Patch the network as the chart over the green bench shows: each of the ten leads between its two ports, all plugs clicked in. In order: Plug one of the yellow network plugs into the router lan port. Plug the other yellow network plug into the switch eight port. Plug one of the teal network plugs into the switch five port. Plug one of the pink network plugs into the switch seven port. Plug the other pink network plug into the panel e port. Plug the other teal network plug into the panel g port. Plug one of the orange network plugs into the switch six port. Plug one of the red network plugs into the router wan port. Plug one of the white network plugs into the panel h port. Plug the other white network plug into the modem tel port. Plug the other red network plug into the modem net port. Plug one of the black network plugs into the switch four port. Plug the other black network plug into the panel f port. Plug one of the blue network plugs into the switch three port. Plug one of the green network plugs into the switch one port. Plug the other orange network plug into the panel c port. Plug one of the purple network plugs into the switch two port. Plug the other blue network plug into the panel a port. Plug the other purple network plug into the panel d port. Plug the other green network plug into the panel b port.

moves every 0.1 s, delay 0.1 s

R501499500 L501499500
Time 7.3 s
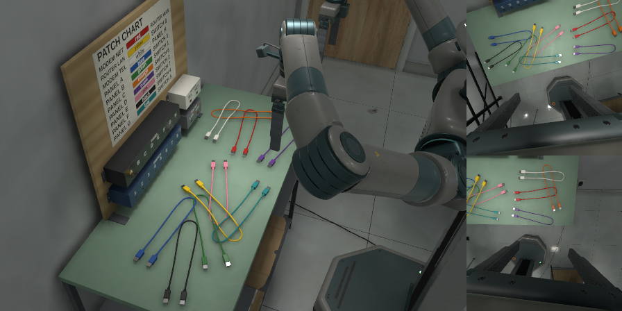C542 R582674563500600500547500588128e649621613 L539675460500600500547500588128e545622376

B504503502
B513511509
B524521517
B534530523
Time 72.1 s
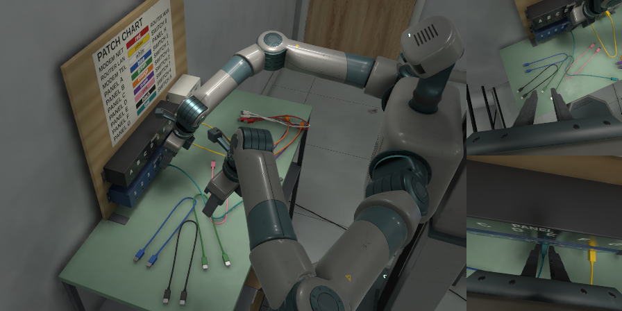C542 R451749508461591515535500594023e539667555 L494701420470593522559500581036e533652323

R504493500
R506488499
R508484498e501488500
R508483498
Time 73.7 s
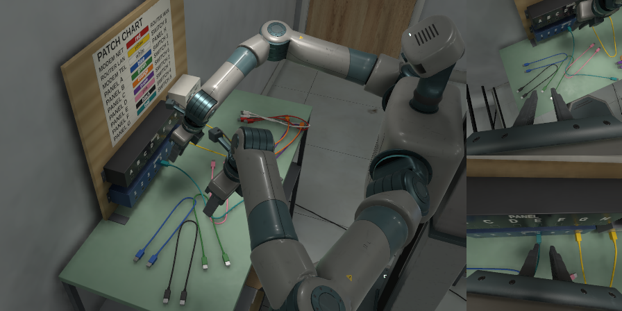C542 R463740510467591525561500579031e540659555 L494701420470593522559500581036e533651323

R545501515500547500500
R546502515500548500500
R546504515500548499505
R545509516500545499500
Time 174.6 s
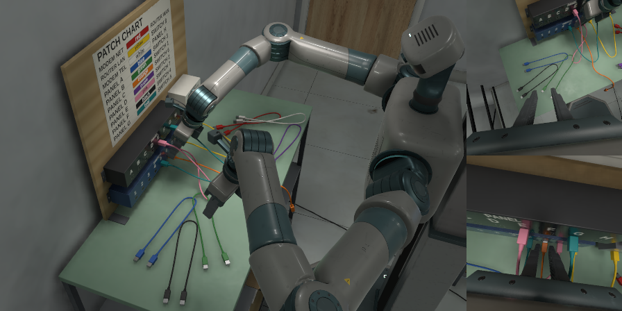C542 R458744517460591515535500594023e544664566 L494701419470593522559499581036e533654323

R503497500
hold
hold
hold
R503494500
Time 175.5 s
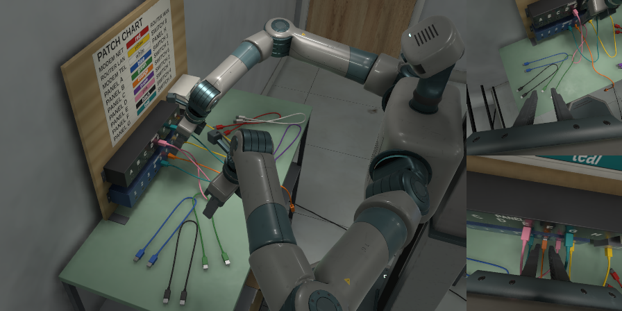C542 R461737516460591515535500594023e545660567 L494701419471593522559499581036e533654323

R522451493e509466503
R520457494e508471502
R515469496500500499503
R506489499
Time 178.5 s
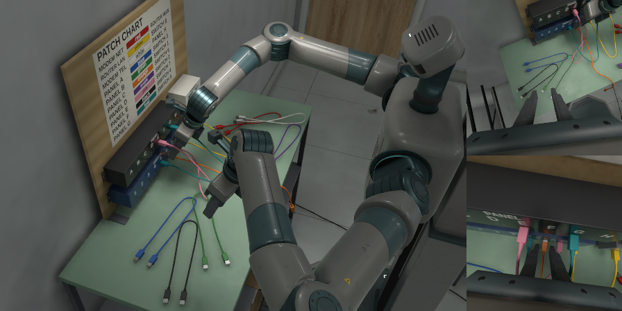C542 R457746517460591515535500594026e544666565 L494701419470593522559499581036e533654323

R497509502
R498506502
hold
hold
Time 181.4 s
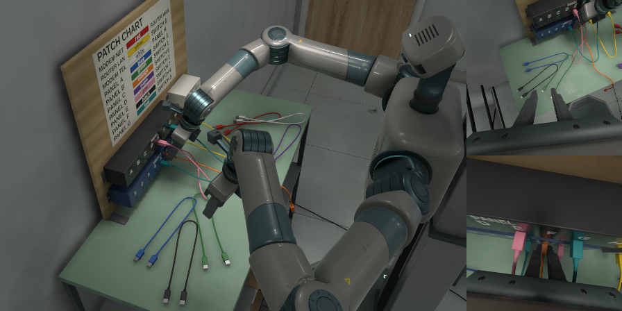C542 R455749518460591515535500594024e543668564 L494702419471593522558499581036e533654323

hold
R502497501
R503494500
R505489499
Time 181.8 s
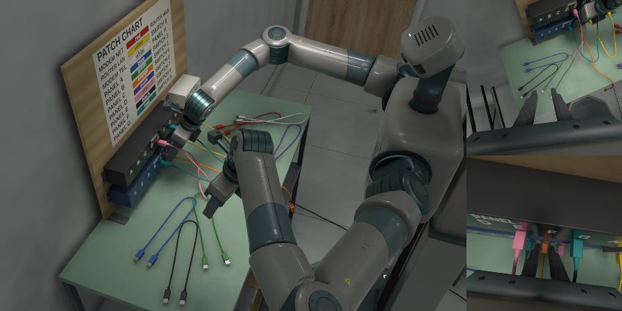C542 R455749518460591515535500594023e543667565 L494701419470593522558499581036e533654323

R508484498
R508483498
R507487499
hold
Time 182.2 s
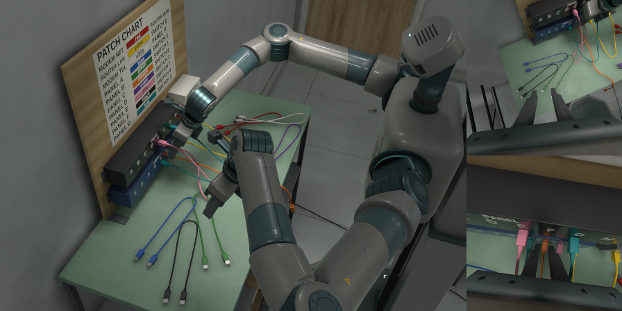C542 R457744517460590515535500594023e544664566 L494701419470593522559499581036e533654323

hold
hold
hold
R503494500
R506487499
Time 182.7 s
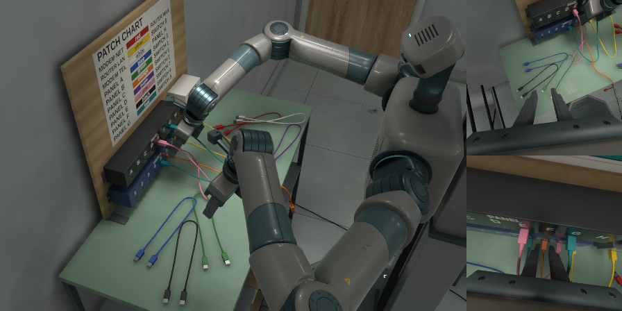C542 R458743517460591515535500594023e544664566 L494701419470593522559499581036e533654323

R511475497
R516465495
R520455493
R524450492
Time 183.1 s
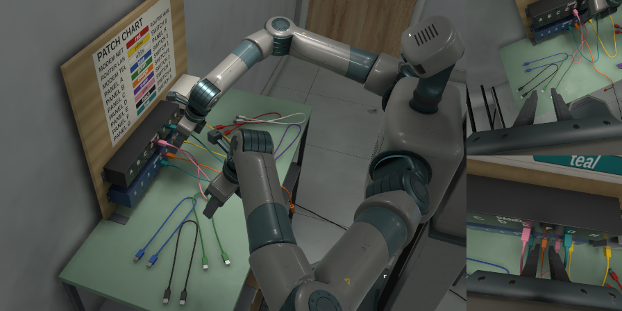C542 R461736516460590515535500594023e546658567 L494701419470593522559499581036e533654323

R529451491
R534458491499499498500
R545474490499497496500
R554490488498495494503e512486514
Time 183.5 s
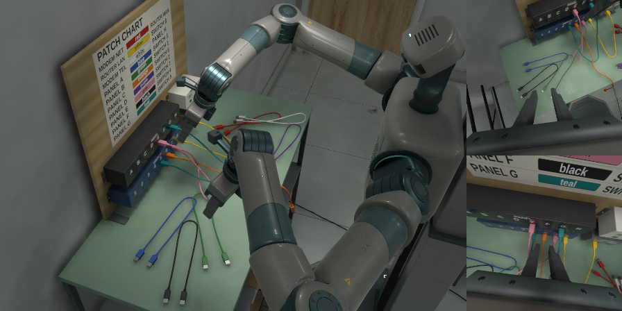C542 R470721513460591514535500594023e550648570 L494701419470593522559499581036e533654323

R564505487498494493500
R570515485497493492500
R574520484498492491500
R575523484498492490503
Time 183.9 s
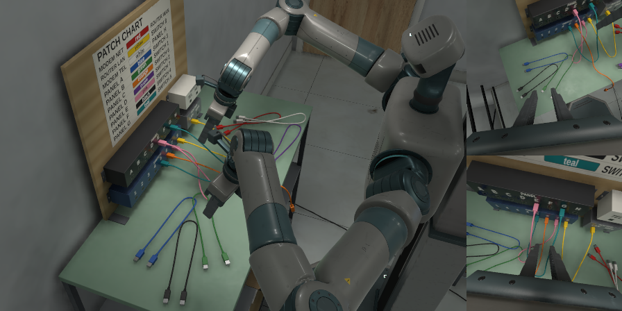C542 R489722508466593510528501596026e554647576 L494701419471593522559499581036e533654323

R575526484498492490500e504509510
R574529485498492490500e502511508
R573532485498492490500e499515505
R571534485498492490503e496519502
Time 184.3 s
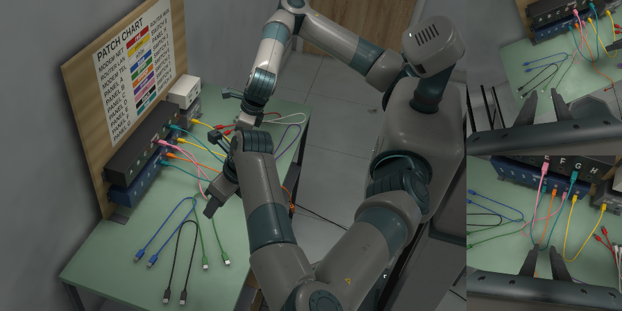C542 R513730502474597505519500598029e555650579 L494701419471593522559499581036e533654323

R565537486498493491500e493523498
R558536488499494492500
R545530491499496494500
R531522494499497496500
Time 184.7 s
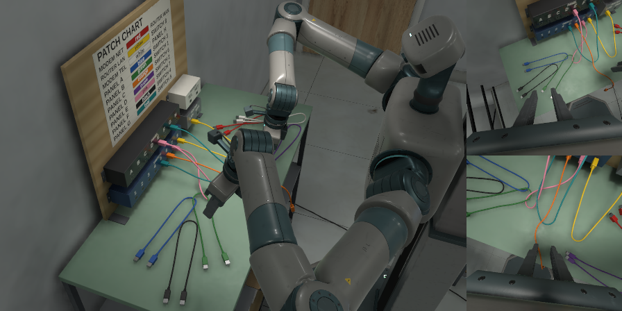C542 R533742498483598502512500599032e553656578 L494701419470593522559499581036e533654323

R518513497
R510507499
hold
hold
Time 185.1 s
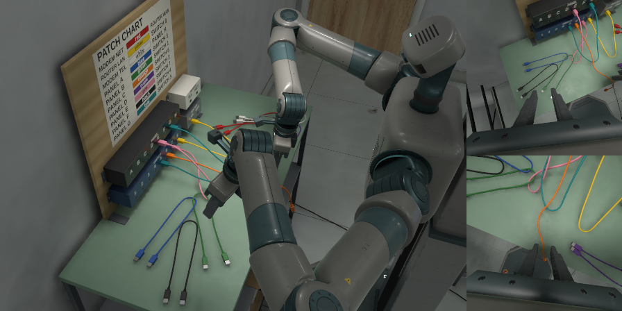C542 R538747496485599501510501599032e552659578 L494701419470593522559499581036e533654323

hold
R504504500500495501497
R508510500500490503500
R511518500500484505495
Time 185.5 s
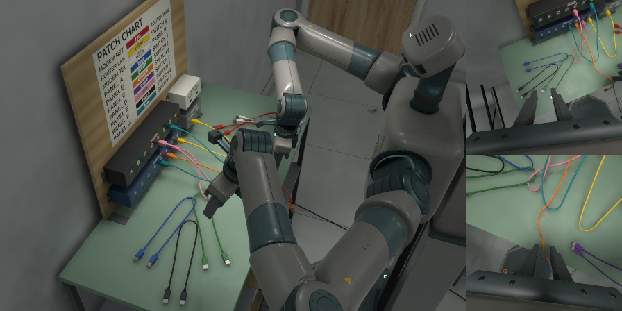C542 R539747496485599500508501600029e552660578 L494701419470593522559499581036e533654323

R511524499500483506500
R507528499500486505500
R502527499
R500522499
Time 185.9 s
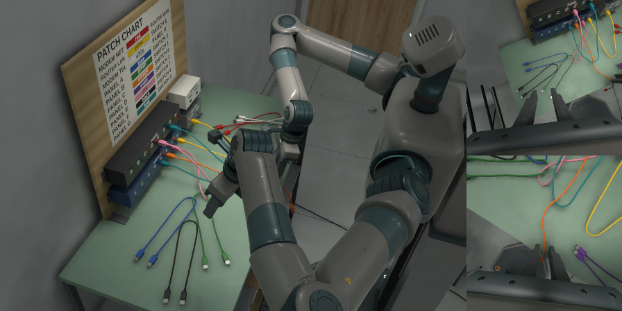C542 R542755496480598498491500600024e551667579 L494701419470593522559499581036e533654323

R499515499e498511499
R500508500e499505499
Re500501500
hold
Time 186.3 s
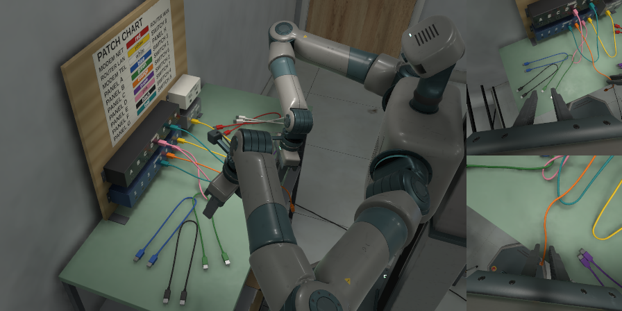C542 R541760495479598497489500599024e551670578 L494701419470593522559499581036e533654323

hold
hold
R501499500500500500476
hold
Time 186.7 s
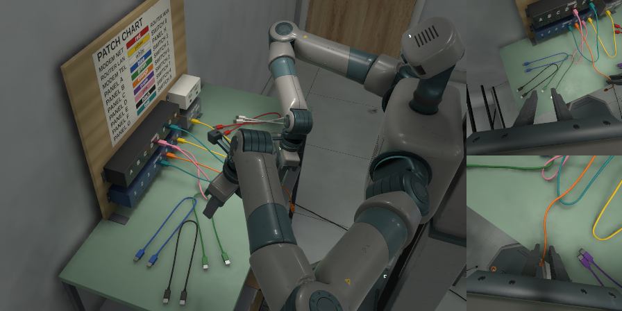C542 R541760495479598497489500599023e551670578 L494701419470593522559499581036e533654323

hold
hold
hold
hold
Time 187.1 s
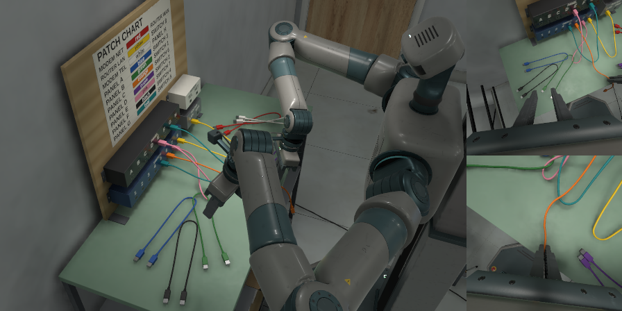C542 R541760495479598497489500599004e551670578 L494701419470593522559499581036e533654323

hold
R501497501
R500493501
R500486501
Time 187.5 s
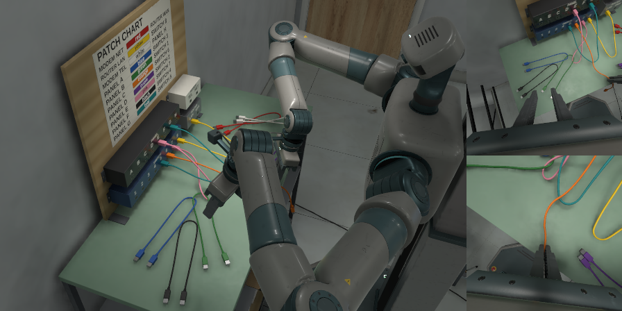C542 R541760495479598497489500599004e551670578 L494701419470593522559499581036e533654323

R499480501
R497472502500501500500
R494465503500503499500
R490459503500505498500
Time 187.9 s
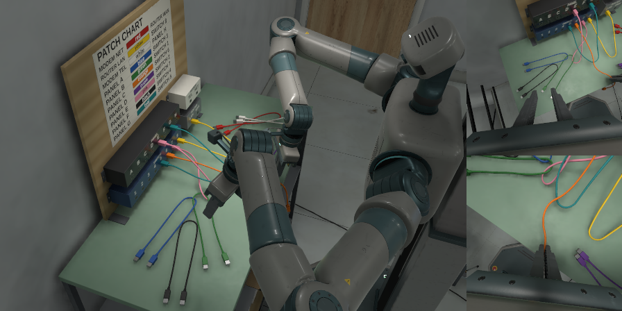C542 R540753496479598498490500599004e552663579 L494701419470593522559499581036e533654323

R488454503500506497500e509462503
R486452503500508497500
R484451503500510498500
R482452503500513498500
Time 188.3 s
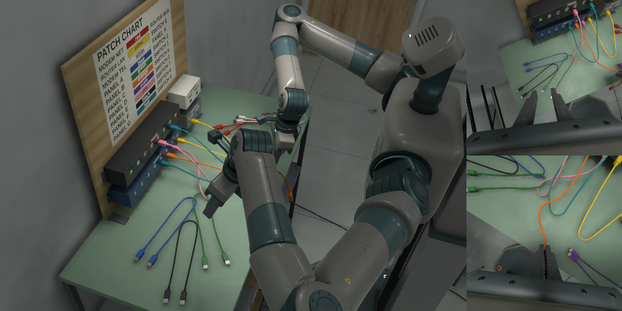C542 R536739497482598499497500600004e555651579 L494701419470593522559499581036e533654323

R480453503500515498500
R478453503500517498500
R478455502500518498500
R479459499500521498500e502474487
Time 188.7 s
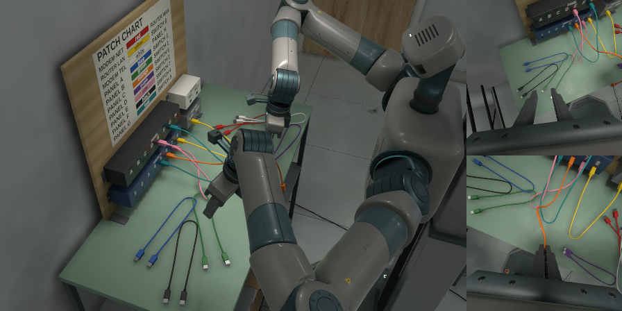C542 R529724498485599502514500599004e557642578 L494701419470593522558499581036e533654323

R480466495499525499500e499475482
R482476489500531499500
R485484484499536499500
R486490480499539499500
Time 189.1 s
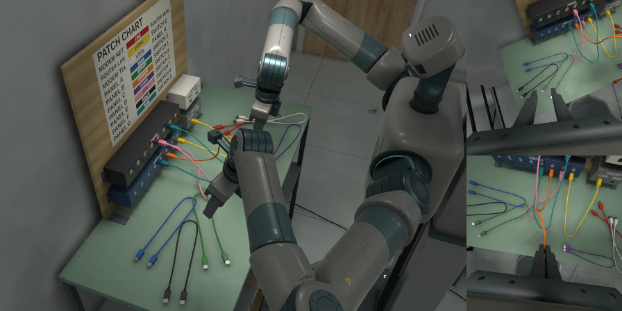C542 R522714496488599506542500591004e556635571 L494701419470593522558499581036e533654323

R486492479499541499500
R487494479499541499500
R488494480499539500500e490490468
R491496484499531500500e493491475
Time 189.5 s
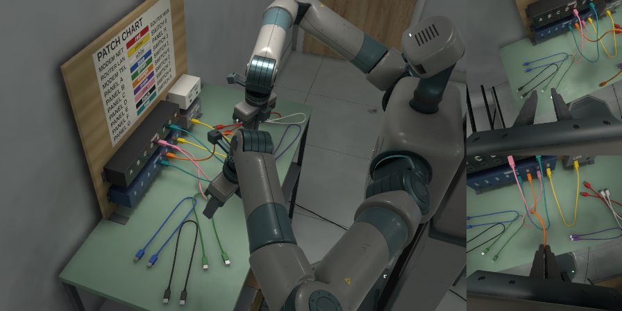C542 R517712489493599509578500563004e552631560 L494701419470593522558499581036e533654323

R494496488499522501500
R497497494499513501500
R499498497
hold
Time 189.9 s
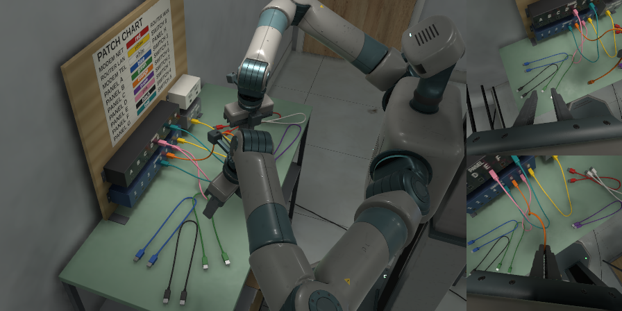C542 R515711485495599510591500542004e551629556 L494701419470593522558499581036e533653323

hold
hold
hold
hold
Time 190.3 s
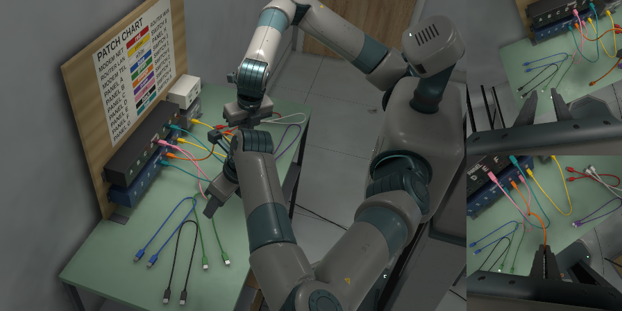C542 R514711485495599510591501541004e551629556 L494701419470593522559499581036e533653323

hold
hold
hold
hold
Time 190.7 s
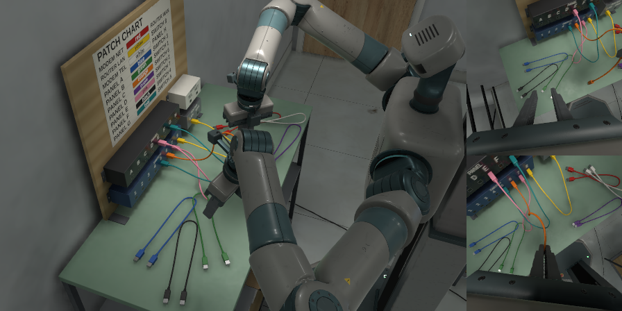C542 R514711485495599510591501541004e551629556 L494701419470593522559499581036e533653323

hold
hold
hold
hold
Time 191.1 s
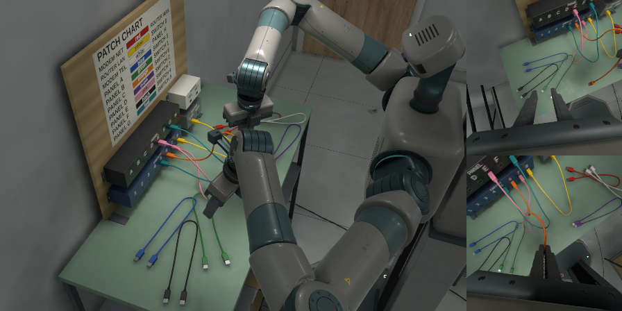C542 R514711485495599510591501541004e551629556 L494701419470593522559499581036e533653323

hold
hold
hold
hold
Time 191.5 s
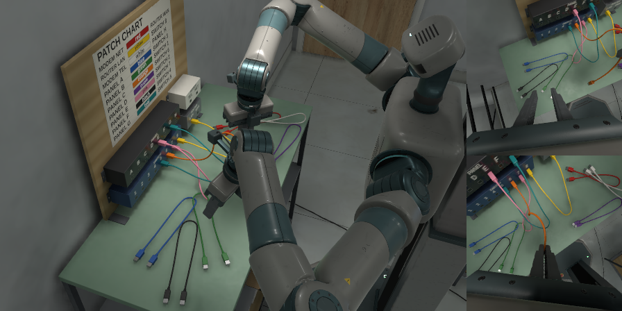C542 R514711485495599510591501541004e551629556 L494701419470593522559499581036e533653323

hold
R501501501500505500500
R500503500500511500500
R498506499500521500500
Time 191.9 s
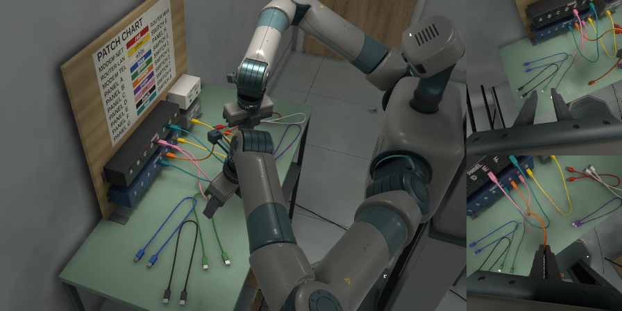C542 R514711485495599510592501539004e551629555 L494701419470593522559499581036e533653323

R496509498500529500500
R495512498500534500500
R496515498499535500500
R497518499499530500500
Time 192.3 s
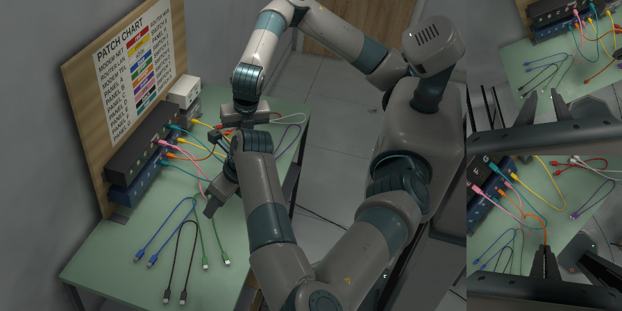C542 R513714484499599511600500509004e549630552 L494701419470593522558499581036e533653323

R499520499499523501500e495507494
R500522500499515501500e495508496
R501523500499511501500e495510498
R504524503499508500500e495512502
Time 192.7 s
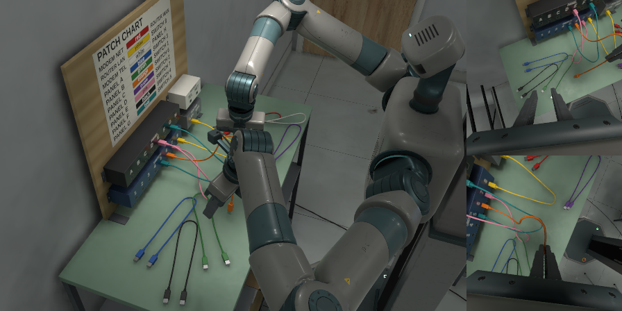C542 R512721484501599510599500483004e547632551 L494701419470593522559499581036e533653323

R507525506499507500500e496513505
R511526511499505500500e498512509
R514526514499504501500
R517526516500503500500
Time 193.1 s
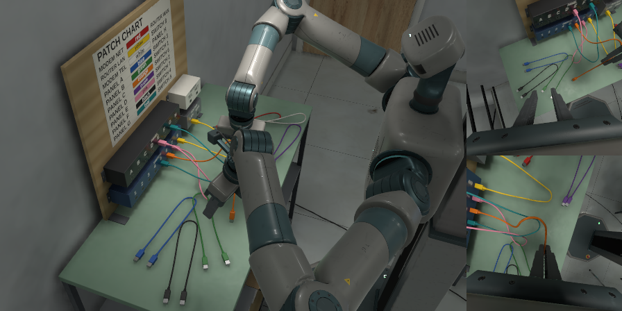C542 R514730486502600509597500476004e547636554 L494701419470593522559499581036e533654323

R518527517500503500500
R518527518500503500500
R517528518500503500500
R517528518500503500500
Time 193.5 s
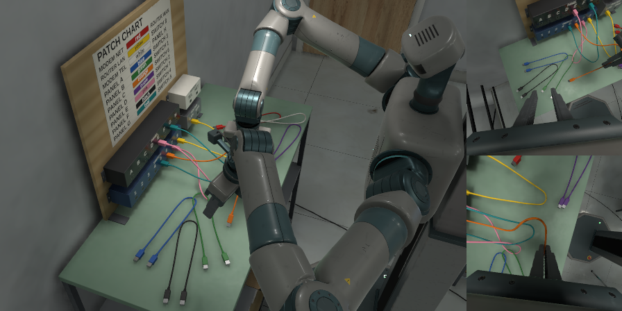C542 R519739491502600509596501473004e548639559 L494701419470593522559499581036e533654323

R517528518500503500500
R516528518500503500500
R515528517500503500500
R513528514
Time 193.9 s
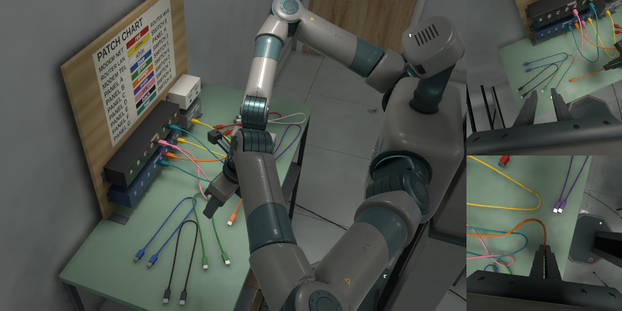C542 R524748497502600509595501469004e548644564 L494701419470593522559499581036e533654323

R511527512e498515507
R509526511e498515505
R508525510e498515505
R507521508e498514504
